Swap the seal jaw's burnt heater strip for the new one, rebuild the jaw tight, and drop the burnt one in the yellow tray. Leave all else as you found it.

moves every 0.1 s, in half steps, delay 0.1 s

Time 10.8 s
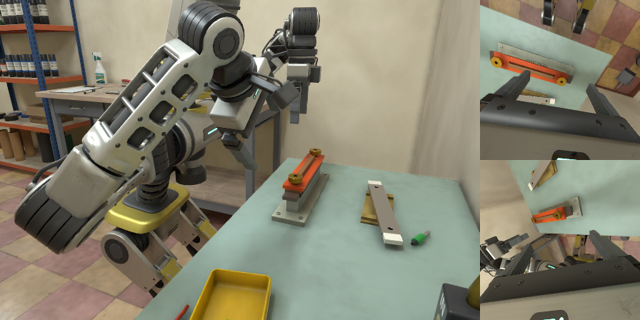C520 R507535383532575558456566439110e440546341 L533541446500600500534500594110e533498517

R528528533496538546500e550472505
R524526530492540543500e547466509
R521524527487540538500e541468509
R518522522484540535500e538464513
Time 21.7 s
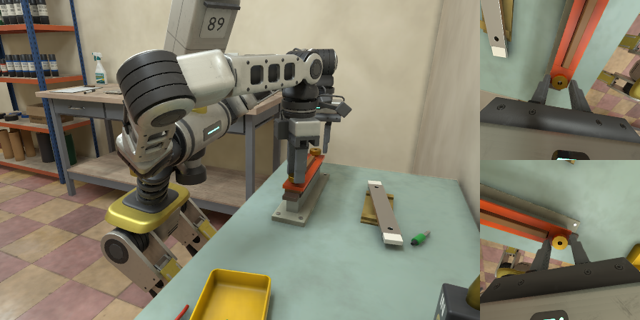C520 R524563403500600500504500400037e468510358 L544563446500600500409500541037e546514518

R500500500500612500500 L500502500500612500500
R500500500500612500500 L500500500500612500500e511522496
R500500500500614500500 L500500500500614500500
R500500500500614500500e493482513 L500500500500614500500
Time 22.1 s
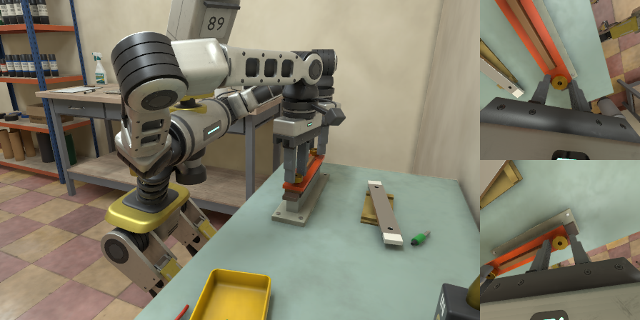C520 R524563403500600500429500430037e465505361 L544563446500600500469500595037e549520517

R500500500500614500500e496490509 L500502500500614500500
R500500500500608500500e500498502 L500500498500612500500
R500500500500578500500 L498500500500612498500e500502498
R500500500500546500500 L500500500500608500500e498494500
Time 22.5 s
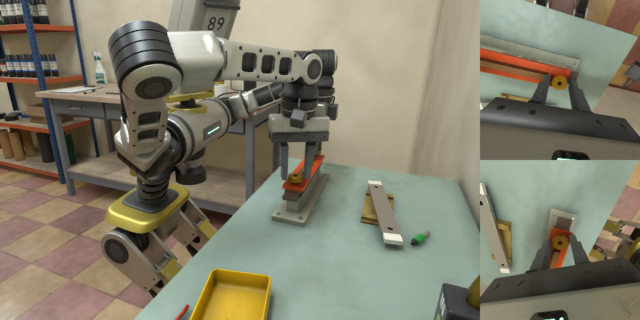C520 R524563403500600500400500505037e464503363 L544563446500600500550500587037e551525516

R500500500500522500500 L500500500500580500500
R500500500 L500500500500548500500
L500500500500522500500
L500500500
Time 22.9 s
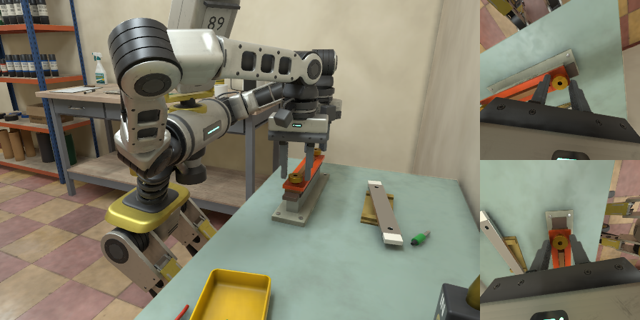C520 R524563403500600500404500527037e464502363 L544563446500600500590500544037e551525516

hold
R500500500500500500463 L500500500500498500463
hold
hold
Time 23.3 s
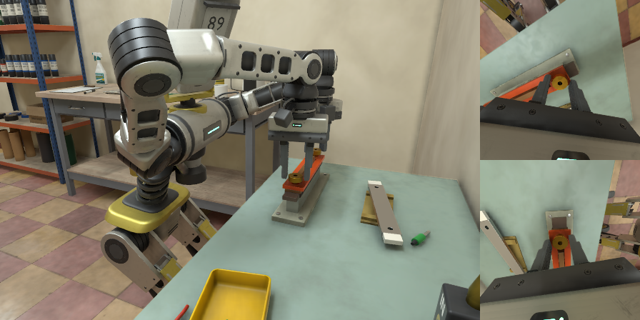C520 R524563403500600500404500527027e464502363 L544563446500600500591500541027e551525516

hold
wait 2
R500500500500462500500 L500500500500458500500
R500500500500424500500 L500500500500416500500
R500500500500402500500 L500500500500396500500e489476504
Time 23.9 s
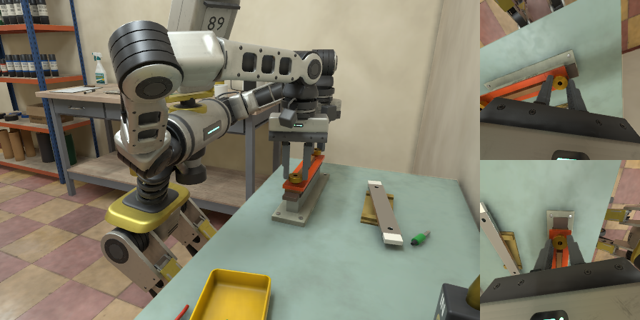C520 R524563403500600500401500517027e464502363 L544563446500600500586500551027e551525516

R500500500500392500500 L500500500500390500500
R500500500500388500500 L500500500500388500500
R500500500500386500500e511522486 L500500500500388500500e489474504
R500500500500386500500 L500500500500386500500
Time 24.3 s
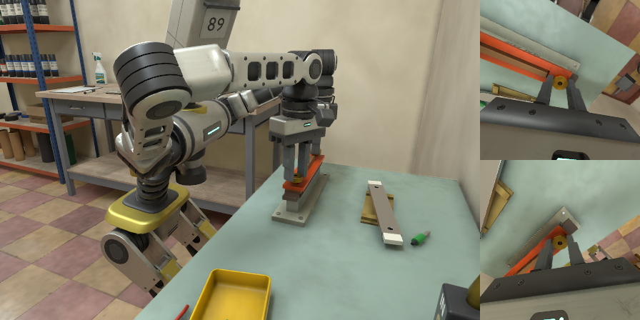C520 R524563403500600500418500443027e467509359 L544563446500600500524500597027e549520517

R500500500500386500500 L500500500500386500500
R500500500500388500500 L500500500500386500500e485472503
R500500500500388500500 L500500500500386500500
R500500500500386500500e510518494 L500500500500388500500
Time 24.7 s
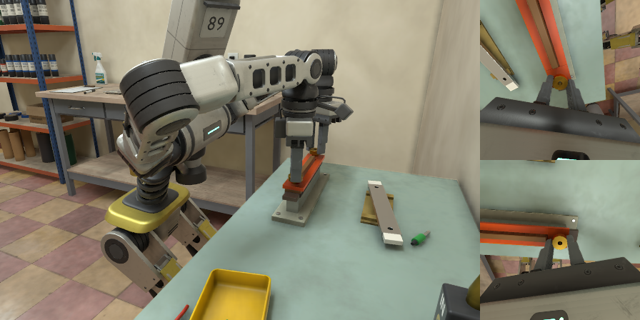C520 R524563403500600500497500400027e470514356 L544563446500600500435500576027e546514518

R500500500500386500500 L500500500500388500500
R500500500500386500500 L500500500500386500500e479470501
R500500500500386500500 L500500500500386500500
R500500500500388500500e509516496 L500500500500386500500
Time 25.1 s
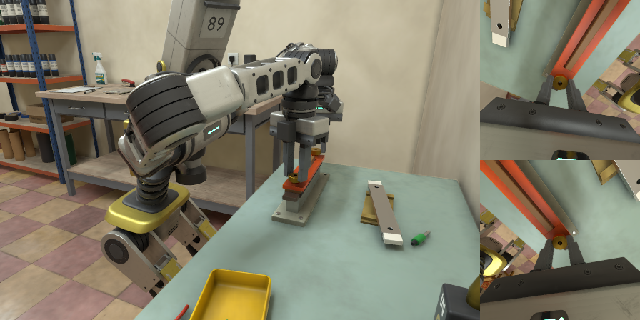C520 R524563403500600500572500431027e472518355 L544563446500600500400500503027e542508518

R500500500500388500500 L500500500500388500500
R500500500500386500500 L500500500500388500500e472468496
R500500500500386500500 L500500500500386500500
R500500500500386500500e509518496 L500500500500386500500
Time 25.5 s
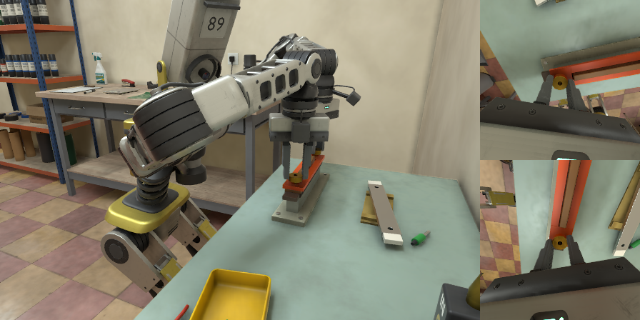C520 R524563403500600500600500507027e474522353 L544563446500600500430500428027e537502517

R500500500500388500500 L500500500500386500500
R500500500500388500500 L500500500500388500500
R500500500500386500500e507514497 L500500500500388500500e462468487
R500500500500386500500 L500500500500386500500
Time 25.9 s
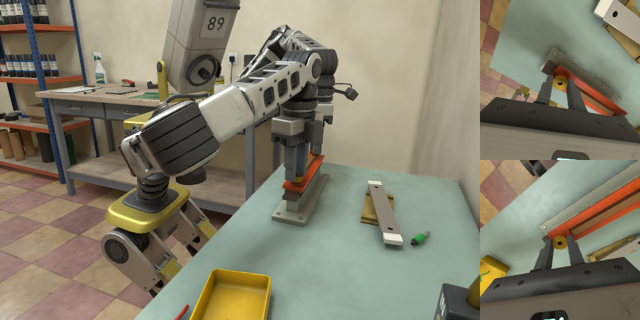C520 R524562403500600500562500578027e476526353 L544563446500600500506500400027e531496516

R500500500500388500500e500500500 L500500500500388500500e475482490
R500500500500396500500 L500500500500392500500e496498499
R500500500500408500500 L500500500500400500500
R500500500500434500500e504504501 L500500500500428500500
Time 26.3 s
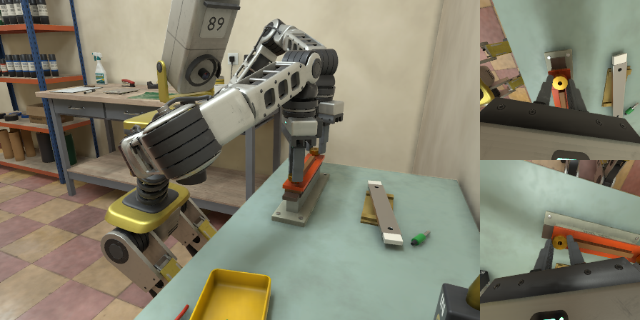C520 R524562403500600500488500599027e477527352 L544563446500600500577500436027e526492514

R500500500500462500510 L500500500500460500510
R500500500500484500500 L500500500500482500500
hold
hold
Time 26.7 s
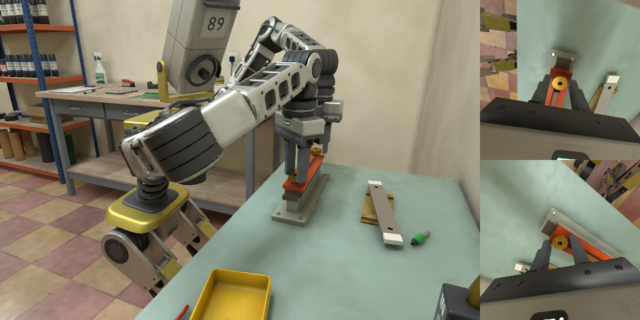C520 R524562403500600500464500593037e477528352 L544563446500600500591500459037e523490513

R500500500500508500500 L500500500500508500500
R500500500500546500500 L500500500500548500500
R500500500500588500500 L500500500500590500500
R500500500500608500500e491480504 L500500500500608500500
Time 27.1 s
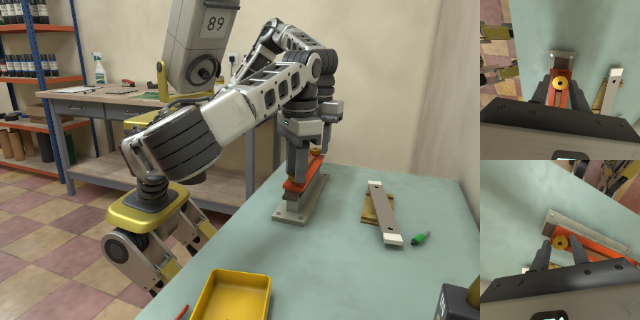C520 R524562403500600500486500599037e477528352 L544563446500600500579500439037e525491513

R500500500500612500500 L500500500500612500500
R500500500500614500500 L500500500500614500500
R500500500500614500500e491480504 L500500500500614500500
R500500500500614500500 L500500500500612500500
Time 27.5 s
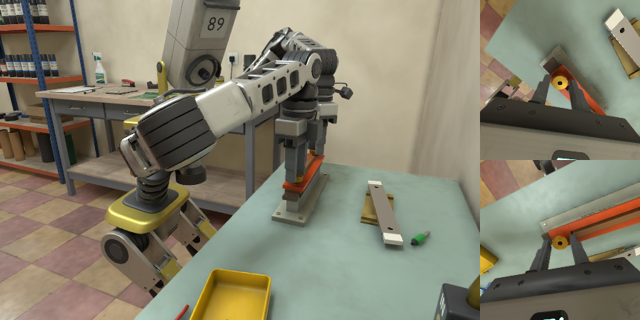C520 R524563403500600500563500577037e475524353 L544563446500600500509500400037e533498516

R500500500500614500500 L500500502500612500500
R500500500500612500500e488480506 L500502500500612500500
R500500500500612500500 L500502500500614500500
R500500500500614500500 L500500500500614500500e520524502
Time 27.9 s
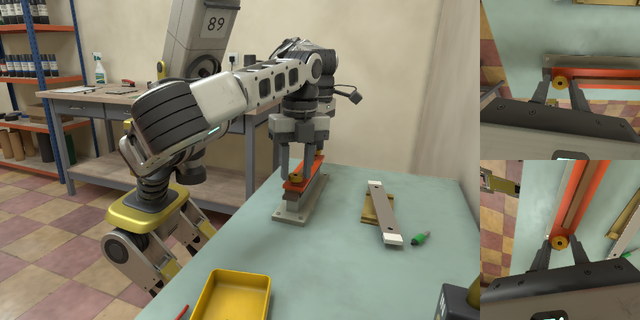C520 R524563403500600500599500516037e473520354 L544563446500600500440500420037e539505518

R502500500500614498500 L500500500500612500500
R500500500500612500500e488478508 L500500500500612500500
R500500500500612500500 L500500500500614500500
R500500500500614500500 L500500500500614500500
